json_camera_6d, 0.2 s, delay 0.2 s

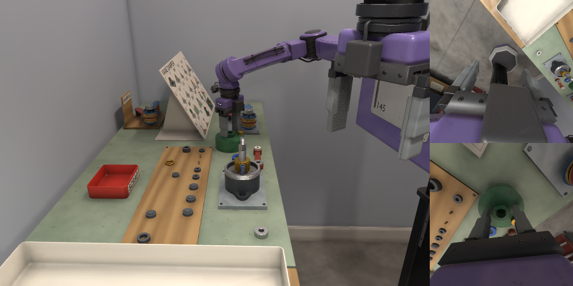R 53 -44 1193, 3 92 40, 70 -30 64, 50. L 194 -12 427, 3 92 40, -51 -33 80, 94. Base. Camera 500, -3 -91 -41
{"right": {"position": [0.053, -0.044, 1.193], "rotation": [-0.710, -0.266, 0.652, 0.703, -0.303, 0.643], "gripper": 0.050}, "left": {"position": [0.194, -0.012, 0.427], "rotation": [-0.862, 0.226, -0.453, -0.506, -0.333, 0.796], "gripper": 0.094}, "base": [0.000, 0.000, 0.000]}

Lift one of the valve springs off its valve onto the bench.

{"right": {"position": [0.053, -0.112, 1.116], "rotation": [-0.869, -0.176, 0.463, 0.495, -0.364, 0.789], "gripper": 0.030}, "left": {"position": [0.194, -0.012, 0.427], "rotation": [-0.862, 0.227, -0.453, -0.506, -0.333, 0.796], "gripper": 0.094}, "base": [0.000, 0.000, 0.000]}
